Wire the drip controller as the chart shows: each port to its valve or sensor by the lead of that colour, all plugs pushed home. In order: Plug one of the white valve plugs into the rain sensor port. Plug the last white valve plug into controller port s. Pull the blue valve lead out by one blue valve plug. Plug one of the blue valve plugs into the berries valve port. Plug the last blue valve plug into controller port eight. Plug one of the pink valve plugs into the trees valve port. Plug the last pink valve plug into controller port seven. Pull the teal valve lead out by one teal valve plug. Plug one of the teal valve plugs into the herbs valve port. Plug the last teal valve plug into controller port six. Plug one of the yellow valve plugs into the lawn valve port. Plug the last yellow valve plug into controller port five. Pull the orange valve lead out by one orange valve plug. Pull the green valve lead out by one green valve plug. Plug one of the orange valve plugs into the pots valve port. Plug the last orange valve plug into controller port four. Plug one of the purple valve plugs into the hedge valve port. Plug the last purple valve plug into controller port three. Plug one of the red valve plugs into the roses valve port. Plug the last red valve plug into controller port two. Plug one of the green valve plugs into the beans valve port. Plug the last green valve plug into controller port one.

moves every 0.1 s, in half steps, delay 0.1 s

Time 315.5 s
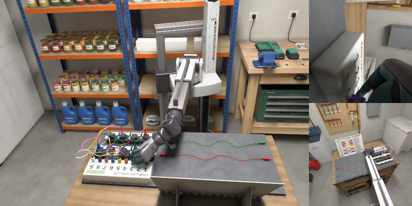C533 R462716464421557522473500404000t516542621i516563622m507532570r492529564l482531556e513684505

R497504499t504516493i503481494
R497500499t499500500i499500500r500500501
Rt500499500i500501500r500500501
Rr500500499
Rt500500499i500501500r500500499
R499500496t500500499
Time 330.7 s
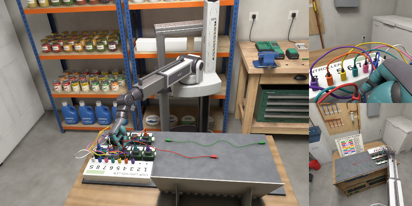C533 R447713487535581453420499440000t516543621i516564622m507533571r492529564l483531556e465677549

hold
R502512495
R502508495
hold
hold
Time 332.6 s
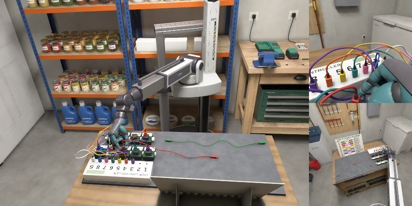C533 R446712486535581453420500440008t515528622i515567622m507536586r491531578l482533570e464676549

R496464508t501511497i501492499m500500499r500500498l501499500
R505438515t500501500i500503500m500501500r500500499l501500501
R521418518500498500500i500502500m500500501
R553426511500494500500t500502500i500499500m500500501
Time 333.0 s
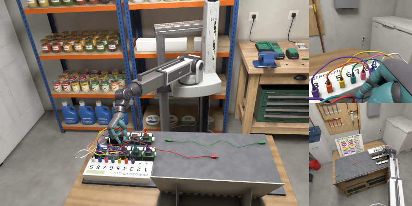C533 R447703489535581453420500440003t516533621i516565622m506537586r491532578l482532570e464670551

R582448498500490500500t502520492i503479494m500498497r500499497l501500498
R600470489500486500500t500498501i500504501m500500499r500499500l500500501
R606480487502482499500i499507501l500500501
R607488485502478499500t499489503r500500501
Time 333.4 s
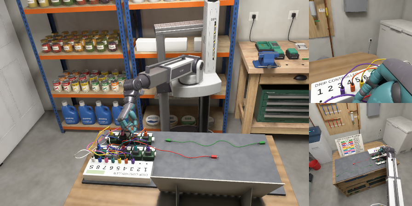C533 R464693489538581456425500434000t516539619i516560622m506536585r491531577l482532569e476660552

R607494483500478500500t499494501i499502500m500500501
R607498483500478500500i500499500m500500501
R607500483500478500500
R606502481500480500500
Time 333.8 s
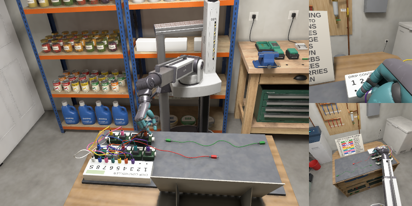C533 R487691486544582463436500423007t515530622i515566623m506536587r491531578l482532570e490658550

R606504481500480500500
R606508481501480497500
R604512482501480497500
R604520482500478500500
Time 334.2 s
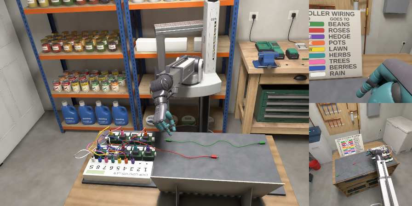C533 R510692483549582470448500415007t515529622i515566623m506536587r491531578l482532570e504659547

R602526482500478500500
R598538484500480500500
R594548483502480499500
R585562482499480498500
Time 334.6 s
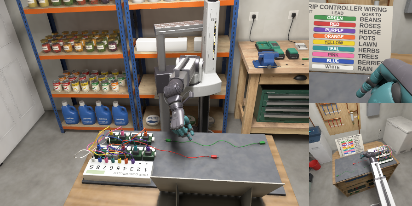C533 R531699480552582478461500408007t515529622i515566623m506536587r491531578l482532570e517663543

R573574484499480498500
R557578488500480500500
R543576489500480500500
R529560492500482500500
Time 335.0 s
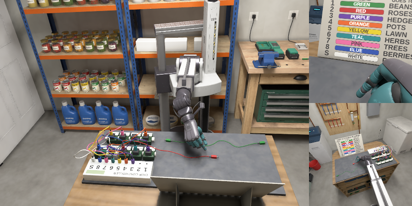C533 R546714478555582486475500403007t515529622i515566623m506536587r491531578l482532570e526675538

R517540494502486499500
R508520497
hold
hold
